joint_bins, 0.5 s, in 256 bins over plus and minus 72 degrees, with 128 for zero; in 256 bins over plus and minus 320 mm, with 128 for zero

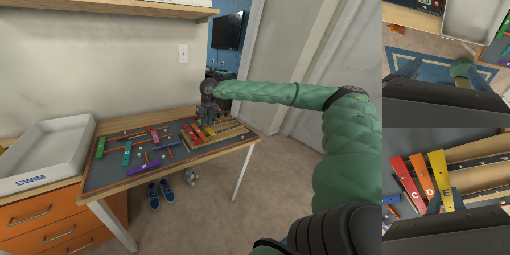R joints 102 67 -98 120 -85 90 -127, 652 -351 837, 0 0 -100, 0 -100 0, 27. L joints 154 72 -131 113 114 -103 37, 590 484 1071, 0 0 -100, 0 -100 0, 110. Torso joints 448. Base. Head -24 34. Camera 140 -35 1226, 76 -33 -56, -40 -92 0

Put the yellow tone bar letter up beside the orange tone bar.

127 128 128 128 127 127 128 0 128 128 128 128 128 128 128 255 128 128 128 128 128 128
